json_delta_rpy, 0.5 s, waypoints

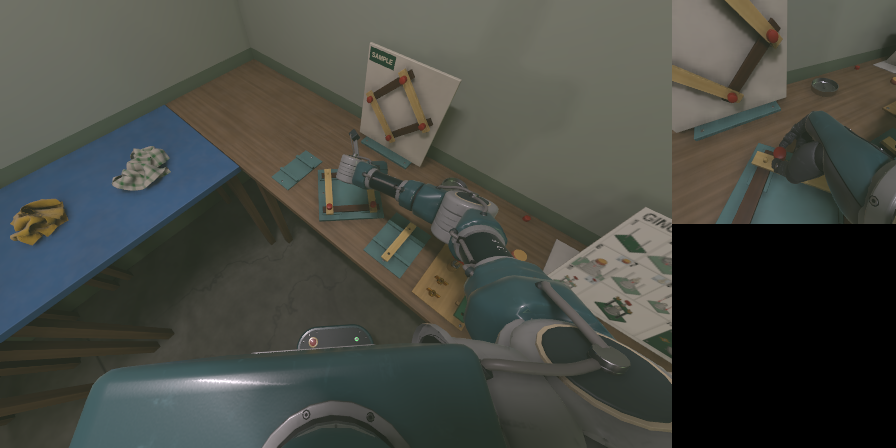R 680 -173 79, 58 3 -81, 1 -100 -3, 8, tips 16 31 125, 16 64 126, 7 44 67, -10 42 60, -21 39 54. Base. Head -4 62. Camera 119 -7 727, 47 -3 -88, -6 -100 0

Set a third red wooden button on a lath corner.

{"arm": {"position": {"x": 25.6, "y": 6.0, "z": -12.7}, "rotation": {"roll": -0.5, "pitch": -0.4, "yaw": 0.0}, "grip": 0.00, "thumb": {"thumb_x": 0.1, "thumb_y": 5.2, "thumb_z": -1.3}, "index": {"index_x": 0.7, "index_y": -5.4, "index_z": -1.2}, "middle": {"middle_x": -0.1, "middle_y": -0.1, "middle_z": -0.7}, "ring": {"ring_x": -0.2, "ring_y": 0.2, "ring_z": 0.1}, "little": {"little_x": 0.6, "little_y": -0.1, "little_z": -0.1}}}
